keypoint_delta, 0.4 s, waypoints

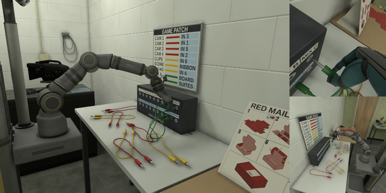R 129 313 1003, 15 93 34, 52 22 -82, 4, tips 14 26 105, 14 49 106, 6 38 53. Base. Camera 459, 0 24 97, 100 -1 0

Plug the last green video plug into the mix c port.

R511495507493505490488503497t501510497i501491497m500499500
